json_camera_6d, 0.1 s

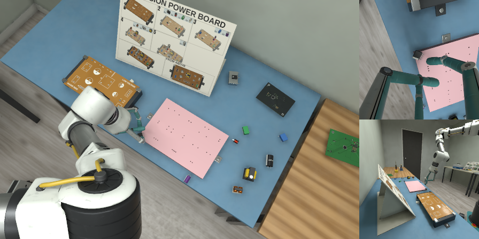R -148 48 950, 24 29 93, 94 -30 -15, 41, tips 0 34 168, 20 12 199, -20 12 199. Base. Camera 983, 3 -34 -94
{"arm": {"position": [-0.148, 0.048, 0.950], "rotation": [-0.232, -0.909, 0.345, 0.944, -0.296, -0.146], "gripper": 0.041, "thumb": [0.000, 0.034, 0.168], "index": [0.020, 0.012, 0.199], "middle": [-0.020, 0.012, 0.199]}, "base": [0.000, 0.000, 0.000]}

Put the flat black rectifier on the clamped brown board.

{"arm": {"position": [-0.162, 0.048, 0.948], "rotation": [-0.265, -0.903, 0.339, 0.777, -0.408, -0.479], "gripper": 0.049, "thumb": [0.000, 0.047, 0.159], "index": [0.021, 0.012, 0.199], "middle": [-0.021, 0.012, 0.199]}, "base": [0.000, 0.000, 0.000]}
